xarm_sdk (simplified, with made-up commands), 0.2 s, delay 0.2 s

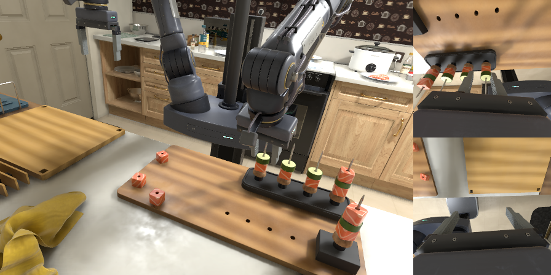R 331 -339 261, 0 0 -100, 0 -100 0, 110. L 456 210 130, -39 10 -91, -25 -97 0, 39. Base. Camera 976 228 421, -85 -26 -46, -34 94 9
right.set_servo_cartesian([330.6, -339.0, 261.5, 180.0, 0.1, 0.0])
right.set_gripper_position(850)
left.set_servo_cartesian([456.4, 209.8, 130.0, -179.9, 23.8, -14.6])
left.set_gripper_position(304)
base.move(0.0, 0.0, 0.0)

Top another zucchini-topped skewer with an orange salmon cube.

right.set_servo_cartesian([330.7, -339.3, 261.3, 179.9, 0.1, 0.0])
left.set_servo_cartesian([448.7, 109.5, 109.7, -180.1, 23.9, -20.6])
